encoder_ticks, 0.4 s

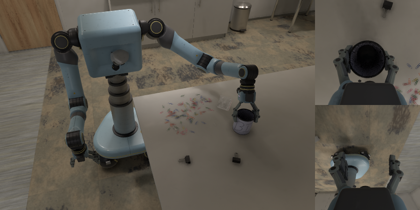R joints 30 0 88 0 -115 0, 493 -241 584, -13 0 -99, 0 -100 0, 104. L joints 43 49 79 56 -88 -22, 610 539 798, 48 -12 -87, -26 -97 0, 80. Torso joints 253. Camera 1261 -36 1614, -72 17 -67, 25 97 -2
2388,2046,3046,2044,734,2048,104,2534,2602,2944,2682,1045,1800,80,253

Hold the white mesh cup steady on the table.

2385,2037,3079,2064,759,2031,104,2549,2605,2948,2682,1028,1804,66,253
